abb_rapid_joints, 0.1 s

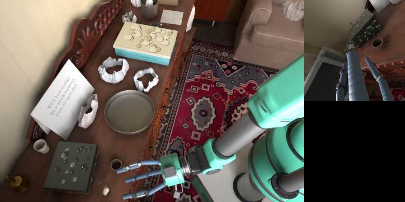R joints -73 3 59 106 -1 -65 11, 237 691 85, 27 94 -21, 93 -31 -19, 81. Torso joints 152. Camera 44 699 871, 47 -26 -84, -47 -88 1
MoveAbsJ [-72.9,2.7,58.7,106.0,-1.1,-65.4,11.5], vmax, fine, tool0;
g_MoveTo 81.2;
Set_torso [152.4];

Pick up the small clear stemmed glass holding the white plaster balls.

MoveAbsJ [-73.0,2.9,58.6,105.7,-1.0,-65.2,11.4], vmax, fine, tool0;
